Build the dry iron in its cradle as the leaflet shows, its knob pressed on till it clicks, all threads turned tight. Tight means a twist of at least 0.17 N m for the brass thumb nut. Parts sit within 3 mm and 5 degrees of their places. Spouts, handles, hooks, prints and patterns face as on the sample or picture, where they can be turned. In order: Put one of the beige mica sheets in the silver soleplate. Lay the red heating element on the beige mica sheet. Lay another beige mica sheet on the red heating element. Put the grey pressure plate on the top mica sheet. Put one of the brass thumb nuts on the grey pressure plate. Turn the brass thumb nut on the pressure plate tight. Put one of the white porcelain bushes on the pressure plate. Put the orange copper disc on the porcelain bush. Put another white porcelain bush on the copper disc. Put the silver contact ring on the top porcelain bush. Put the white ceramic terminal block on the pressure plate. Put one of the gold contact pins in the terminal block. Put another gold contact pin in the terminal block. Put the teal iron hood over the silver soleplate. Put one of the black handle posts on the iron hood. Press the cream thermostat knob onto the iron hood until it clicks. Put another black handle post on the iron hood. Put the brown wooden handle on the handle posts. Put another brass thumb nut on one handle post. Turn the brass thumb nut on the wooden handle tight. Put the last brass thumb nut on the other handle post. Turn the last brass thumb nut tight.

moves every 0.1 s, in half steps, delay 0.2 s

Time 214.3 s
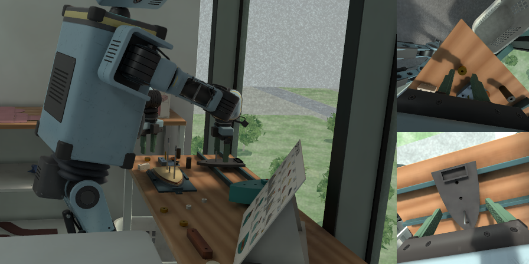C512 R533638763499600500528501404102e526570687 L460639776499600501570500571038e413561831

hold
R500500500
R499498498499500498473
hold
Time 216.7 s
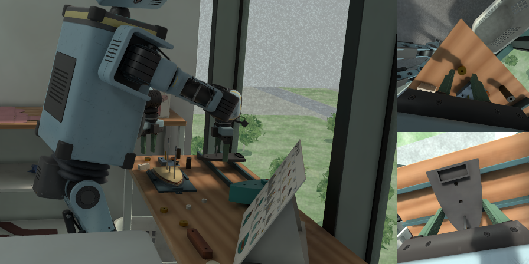C512 R533636763500600500529500404088e526570687 L460639776499600501570500571038e413561831

R464420462499460498500e541468459
R452426449500452500500e539472454
R444436441500448500500e534478451
R440444436500448500500e528480453
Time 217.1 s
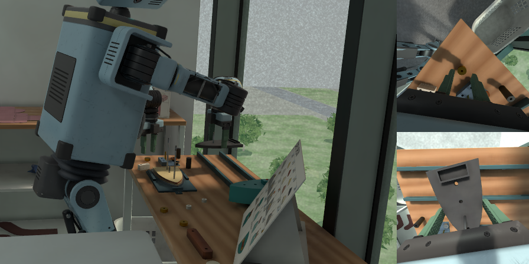C512 R527620758500600500552500414088e532564681 L460639776499600501570500571038e413561831

R435454433500448500500e525486458
R434462429500446500500e522488461
R432466430500446500500e517488464
R432470430500446500500e512490470
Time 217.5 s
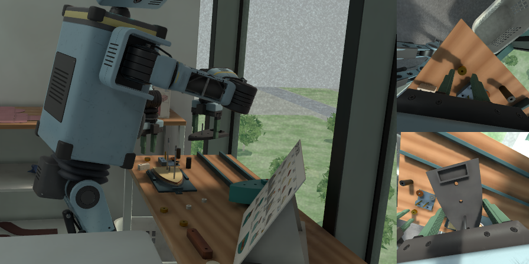C512 R514610743500600501581501442088e539560671 L460640776498600501570500571038e413561831

R430474428500446500500e511492474
R430480428498444501500e509494479
R432486430500442500500e506496484
R438494436500440500500e503498489
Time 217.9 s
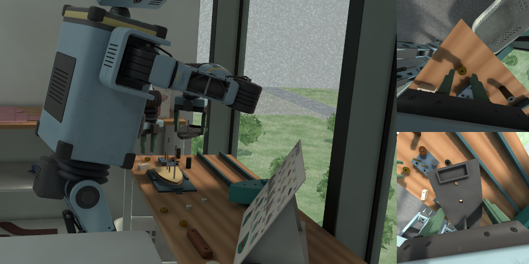C512 R499605728500600501598500480088e542558664 L460640776499600501570500571038e413561831

R447504446500444500500e502504493
R468514467500462500500e501506496
R487520489500480500500e501510496
R498510499e499506496 L500500500
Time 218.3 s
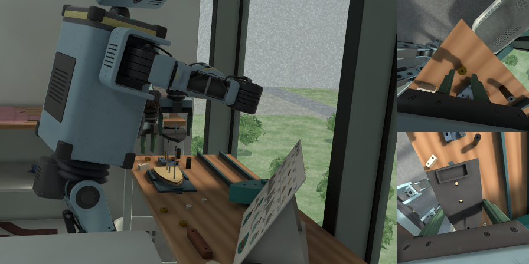C512 R487606715500600501597499522088e543558661 L460639776499600501570500571038e413561831

R498500501501498502500e501500496
Re501498498
hold
hold
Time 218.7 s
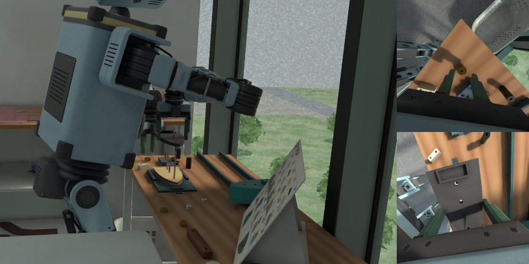C512 R486609714500600501596500528088e542560661 L460639776499600501570500571038e413561831

R501494502
R501496502
R500500500
R500502500
R500502500
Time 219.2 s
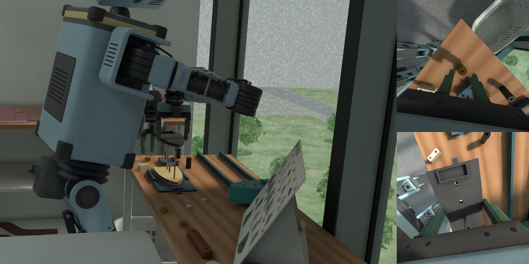C512 R486609715500600500596500528088e542561661 L460639776499600501570500571038e413561831

hold
hold
hold
R500514500
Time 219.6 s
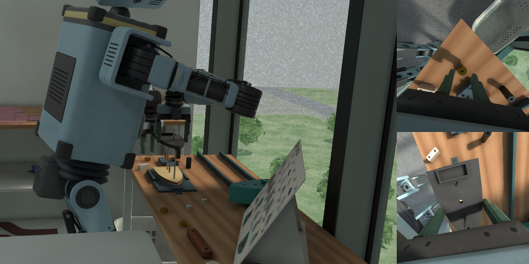C512 R486611714500600500596500528088e542561660 L460639776499600501570500571038e413561831

R500536500
R499550498
R500552500
R498556501
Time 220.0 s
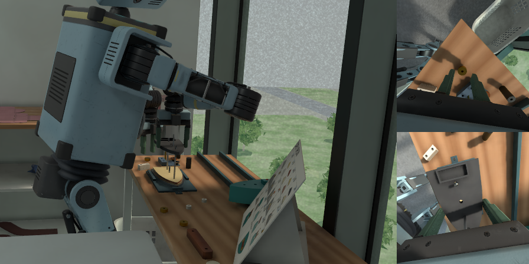C512 R486617714500600500596500527088e542564659 L460640776499600501570500571038e413561831

R500556500
R499556498
R500552500
R500536500
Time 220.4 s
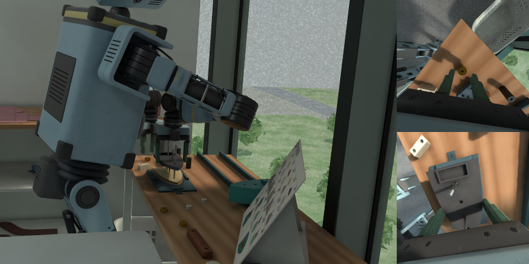C512 R486631715500600501596500528088e539571657 L460639776499600501570500571038e413561831

R498520501
R498506501
R498502501500500500510
R500502500500500500509
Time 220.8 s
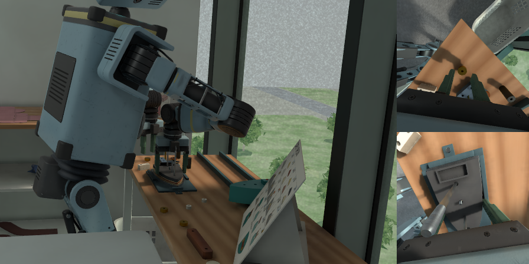C512 R486640715499600501596501528088e537575656 L460639776499600501570500571038e413561831

hold
R501502498
hold
hold
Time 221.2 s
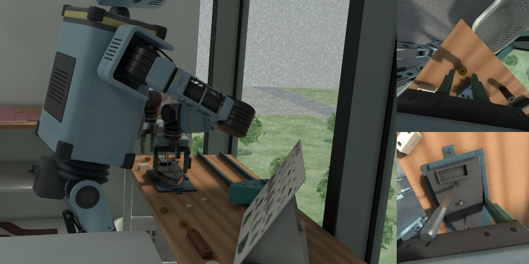C512 R486640715499600501596501528097e537575656 L460640776499600501570500571038e413561831

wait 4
R502498499
hold
hold
hold
R500474500 L502498499499492498500
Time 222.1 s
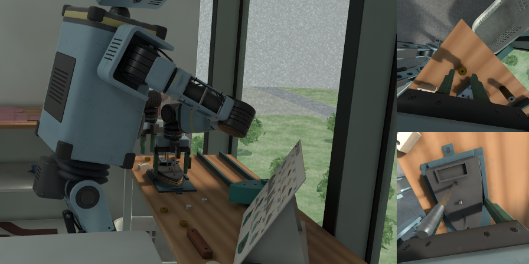C512 R486640714499600501596501528097e538575656 L460639776499600501570500571038e413561831

R502448501500502500500 L501496498499482498500
R509430502500510500500 L503498495500474500500
R522424498500520500482 L505500495500470500500
R551434496500532500500 L505500495500470500500
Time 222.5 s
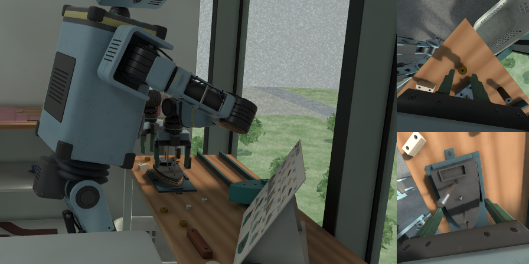C512 R487632715499600501597500526097e539573656 L460639776499600501563500577038e412561831

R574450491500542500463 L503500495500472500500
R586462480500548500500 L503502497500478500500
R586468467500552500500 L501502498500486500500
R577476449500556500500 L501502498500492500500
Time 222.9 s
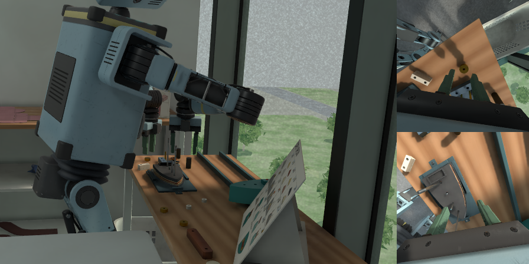C512 R499619713500600501600500500059e543565650 L461639775499600501545499589038e413563830

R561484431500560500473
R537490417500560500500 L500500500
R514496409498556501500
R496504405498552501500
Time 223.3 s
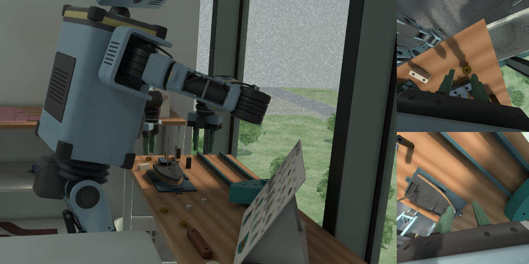C512 R515615700500600501590501457036e545560631 L461640775499600501540499591038e414564830

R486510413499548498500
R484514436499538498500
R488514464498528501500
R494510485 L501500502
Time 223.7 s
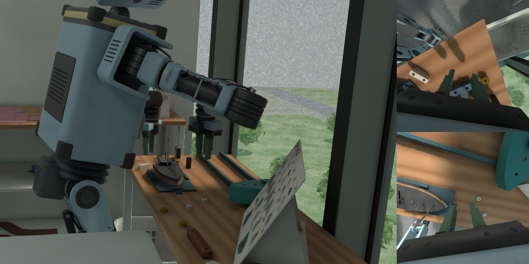C512 R514616681500600501568500426031e539559609 L461640775499600501541499591038e413564830

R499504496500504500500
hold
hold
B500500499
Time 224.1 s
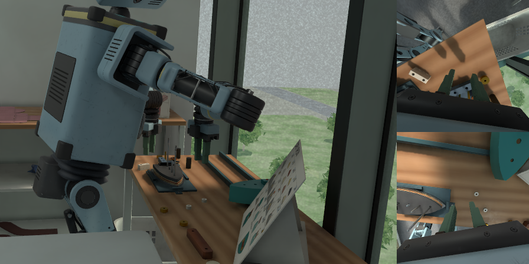C512 R513617678500600501560500420031e537559604 L461640775499600501541499591038e413564830

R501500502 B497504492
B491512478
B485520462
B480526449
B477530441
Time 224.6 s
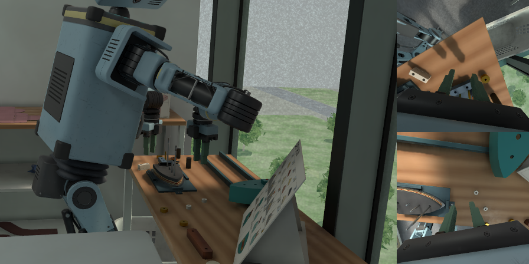C512 R511618676500600501558501418031e532559602 L462640775499600501543499590038e415564832

B476532438
B476532439
B479529445
B483524454
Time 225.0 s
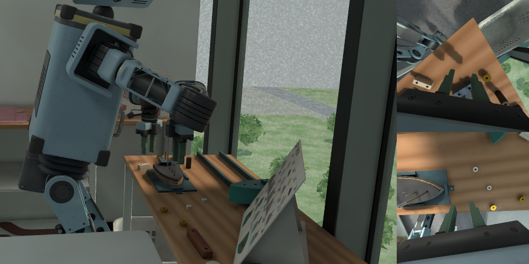C512 R491617670500600501543500410031e500559593 L461640775499600501558499581038e425564840

B487517466
B493509481
hold
hold
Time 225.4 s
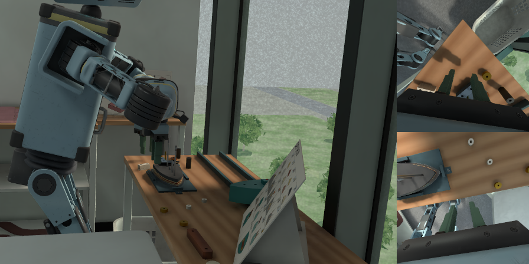C512 R475617668501600500530500404031e473559590 L460640777500600501569499572038e434564845

hold
hold
hold
hold
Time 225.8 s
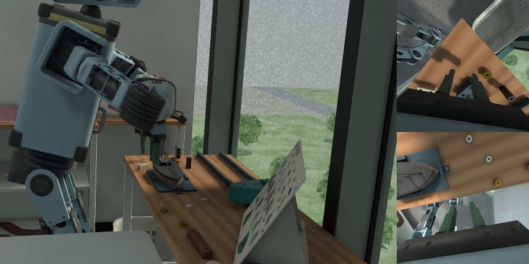C512 R475617668500600501529500404031e472559590 L461640776499600502570499572038e435564845

hold
R510494493500516500500 L512484513
R523490485500532500500 L527472530
R542500473500546500500 L542482546
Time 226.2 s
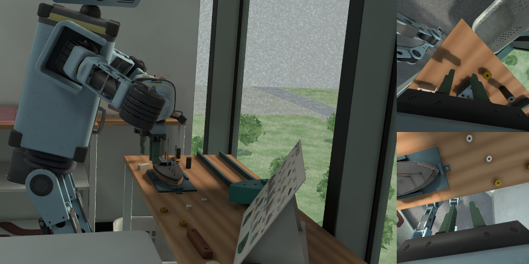C512 R475617668500600501529500404031e472559590 L460640777500600501570499572038e435564845

R558516463500556500500 L551502556
R567530456500558500500 L541516542
R568538454500560500500 L524522525
R567546456500558500500 L509516510
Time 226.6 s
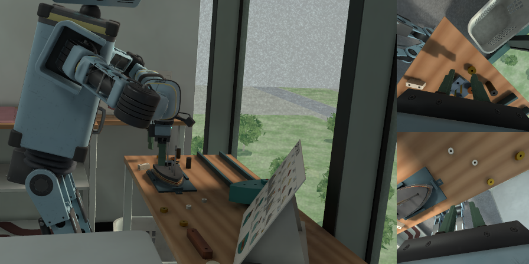C512 R483618663500600500496500400031e468558586 L468637786499600501570500572038e432559848

R565552457500556500500 L502506501500500500500
R558560463500552500500
R548562470499548498500 L500500500
R528552482499534498500
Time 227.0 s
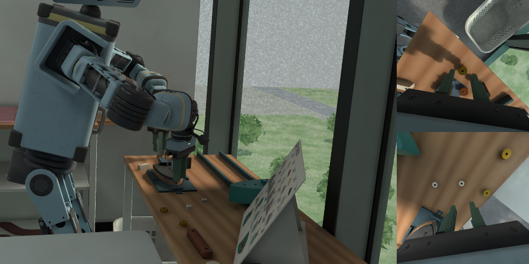C512 R498628653499600500454500411031e464559584 L472640789499600501570500572038e431559848

R512538492499520498500
R504522499500510500500
hold
R500500500
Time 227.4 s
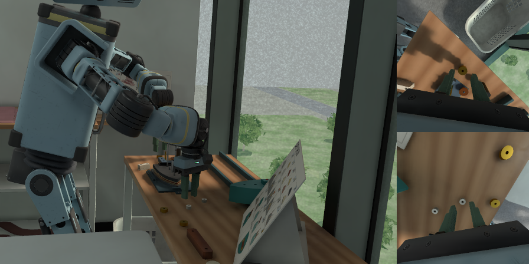C512 R505639648500600500432500427031e464563586 L472640789499600501570500572038e431559848

hold
L498504501
L498518501
L500534500
L499536498
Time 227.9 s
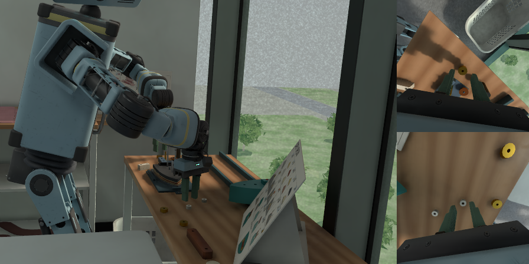C512 R505640648500600500431500428031e464564586 L471640789499600501570500572038e431559848

L500526500
L500514500
hold
hold
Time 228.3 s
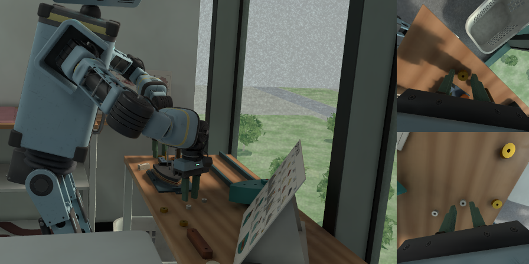C512 R505640648500600500431500428031e464564586 L471647789499600501570500572038e432562847

L500500500500500500476
hold
hold
hold
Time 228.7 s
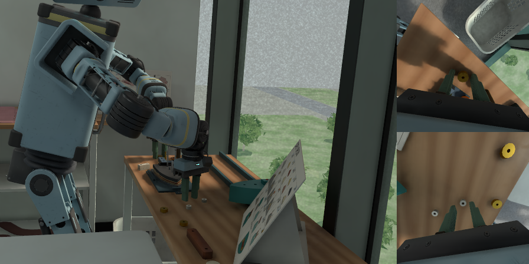C512 R505640648500600500431500428031e464564586 L471647789499600501570500572030e432563847

hold
hold
L500470500
L503442497
L518428484e519472501
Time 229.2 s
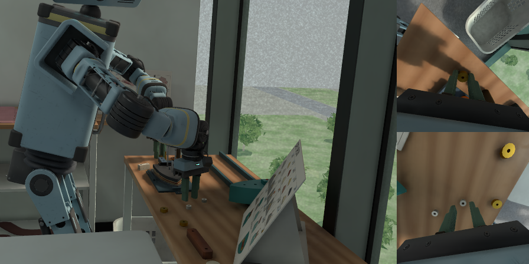C512 R505640648500600500431500428031e464564586 L471647789499600501570500572023e432563847

L536432467e542478486
L558446448501498502500e565494467
L570464432500496500500e580504452
R498504499500500500500 L570480424
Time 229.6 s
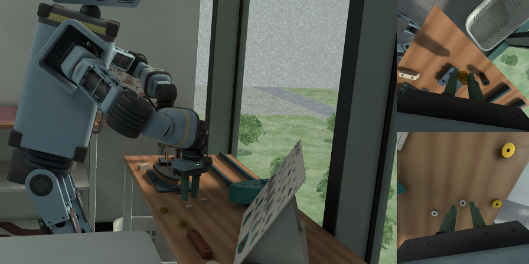C512 R505640648500600500431500428031e464564586 L477632784499600501570500572023e436558847

L571480422499498498500
R500498500 L566482417500498500500
L560486410500496500500
L549490407
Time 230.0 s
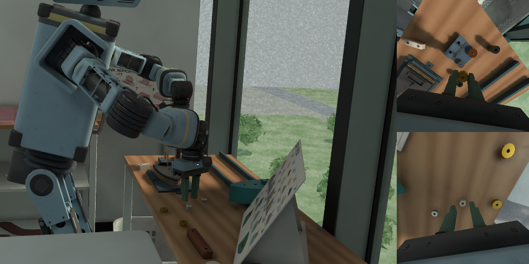C512 R505640648500600500431500428031e464564586 L493627767499600501568500573023e453559834

L537492402499496498500e558504417
R500500500 L517494398499496498500e549504417
L495498395499496498500e540510420
L467504403500494500500e528516430
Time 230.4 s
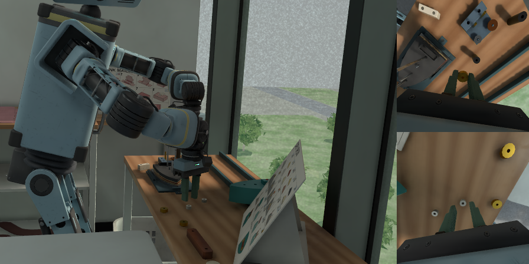C512 R505640648500600500431500428031e464564586 L503625746499600502566499575023e468561816

L444508412
L430516428498496501500
L425524442498496501500
L451534468
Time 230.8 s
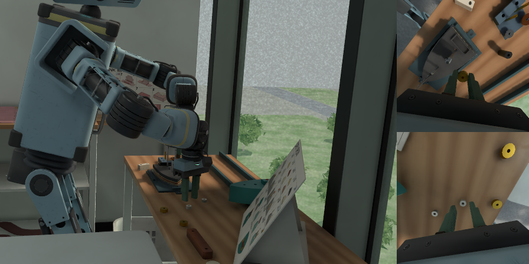C512 R505640648500600500431500428031e464564586 L494626726500600502563499577023e475564800

L483540490
L498528501
hold
hold
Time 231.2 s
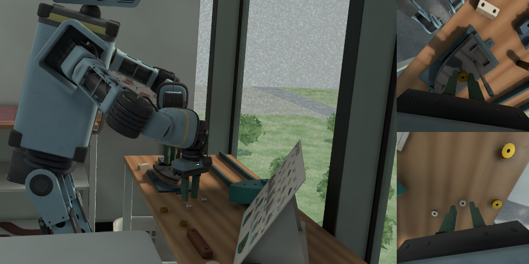C512 R505640648500600500431500428031e464564586 L486633720499600501562499578023e474571795

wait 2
L498502501
L498506501
L498510501
L500510500
